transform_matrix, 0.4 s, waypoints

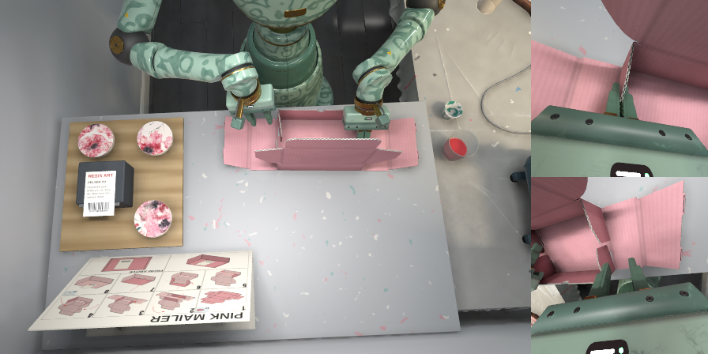R 411 -138 92, 18 20 -96, -15 -96 -23, 32. L 517 116 26, 61 -11 -78, -17 -99 0, 2. Base. Camera 820 -188 1086, -25 3 -97, 18 98 -1
right matrix: 0.973 -0.148 0.176 0.411 -0.183 -0.962 0.203 -0.138 0.139 -0.229 -0.963 0.092; gripper: 0.032
left matrix: 0.771 -0.167 0.614 0.517 -0.128 -0.986 -0.107 0.116 0.624 0.004 -0.782 0.026; gripper: 0.002
base: 0.000 0.000 0.000

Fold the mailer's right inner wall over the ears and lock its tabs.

right matrix: 0.982 -0.181 0.053 0.427 -0.187 -0.972 0.143 -0.237 0.026 -0.150 -0.988 0.104; gripper: 0.045
left matrix: 0.761 -0.157 0.629 0.517 -0.120 -0.988 -0.102 0.116 0.637 0.003 -0.771 0.018; gripper: 0.001
